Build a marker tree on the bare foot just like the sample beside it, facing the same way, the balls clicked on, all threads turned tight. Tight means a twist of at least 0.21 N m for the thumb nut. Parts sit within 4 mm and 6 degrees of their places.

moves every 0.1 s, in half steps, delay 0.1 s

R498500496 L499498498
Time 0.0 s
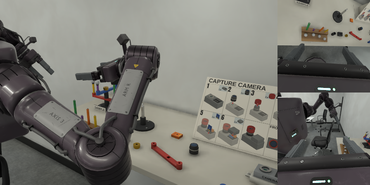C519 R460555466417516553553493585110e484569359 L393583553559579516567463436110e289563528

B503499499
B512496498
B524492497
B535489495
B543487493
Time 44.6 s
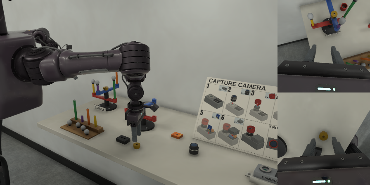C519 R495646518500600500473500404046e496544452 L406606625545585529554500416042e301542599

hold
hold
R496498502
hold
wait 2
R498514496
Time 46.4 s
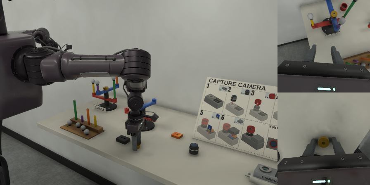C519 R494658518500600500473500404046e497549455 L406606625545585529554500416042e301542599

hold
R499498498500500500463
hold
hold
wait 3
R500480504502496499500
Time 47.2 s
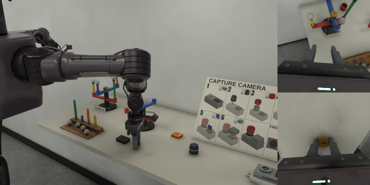C519 R494658518500600500473500404030e497549455 L406606625545585529554500416042e301542599

R501460513502490499500
R499446528500480500500
R501438543498470501500
R505436550500466500500
R504440553500466500500e498468547
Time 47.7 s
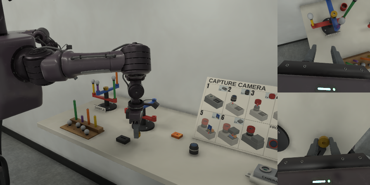C519 R495645526500600500491500400030e497546457 L406606625545585529554500416042e301542599

R504442553500464500500
R503442551500464500500
R504444548500466500500
R505444550500466500500
R503446551500464500500
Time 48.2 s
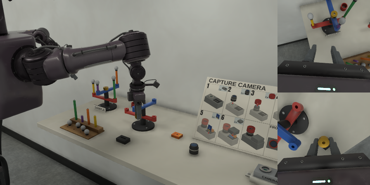C519 R497628542499600500528500404030e495536472 L406606625545585529554500416042e301542599

R504446553502464499500e481462554
R503448551502466499500e474452557
R505450550500466500500e473460558
R505456550500464500500
R504464548500466500500
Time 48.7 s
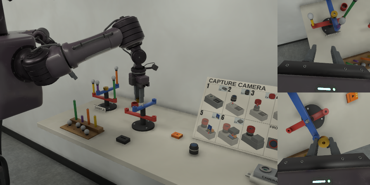C519 R499614557499600500559500419030e489526485 L406606625545585529554500416042e301542599

R504476545501468497500
R503492544502470499500
R502516533500476500500
R503534521500482500500
R501538511502490499500
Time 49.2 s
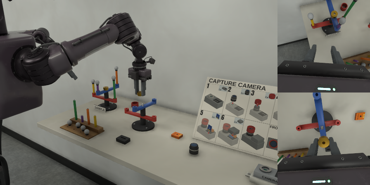C519 R500615568500600499578500437030e484526497 L406606626545585529554500416042e301542599

R501530502502496499500
R499516498
hold
hold
hold
hold
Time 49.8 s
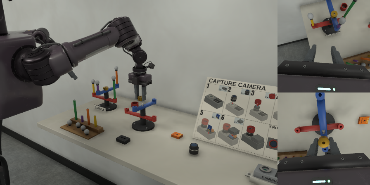C519 R500620569500600500579500438030e485529498 L406606626545585529554500416042e301542599

R500498496
R502498495
hold
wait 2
R507504508
R513510516
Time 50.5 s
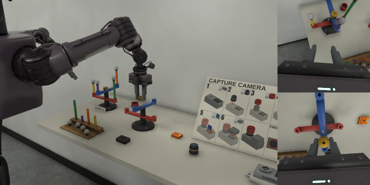C519 R500620569500600500579500438030e484529499 L406606625545585529554500416042e301542599

R508516511
R504518503500500500500
R501518497
R499518494
R499518494
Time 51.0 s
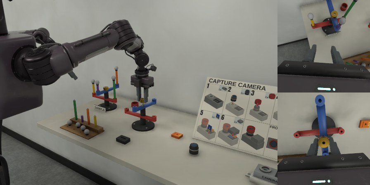C519 R502625571500600500579500438030e484532502 L406606626545585529554500416042e301542599

R498518496
hold
R500502496
hold
hold
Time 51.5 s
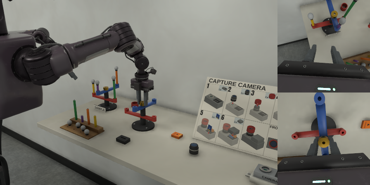C519 R502628571500600500579500438030e484534502 L406606626545585529554500416042e301542599

R500500496500546500500
R500500496500592500500
R500500496500608500500
R500500496500608500500e501524506
R500500496500608500500e496508509
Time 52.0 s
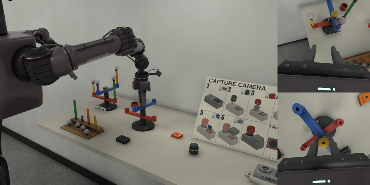C519 R502628572500600500514500401030e485538501 L406606626545585529554500416042e301542599

R500500496500608500500e494502510
R500500496500608500500e496506509
R500500496500608500500e496506509
R500500496500608500500e497506506
R500500496500608500500e495502507
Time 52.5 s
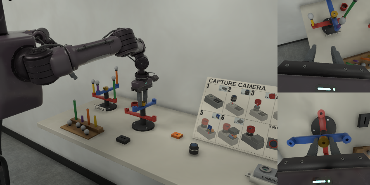C519 R502628572500600500429500429030e485538501 L406606626545585529554500416042e301542599

R499500494500608500500e497504506
R499500494500608500500e497504506
R499500494500608500500e497504506
R499500494500608500500e497504506
R499500494500608500500e497504506
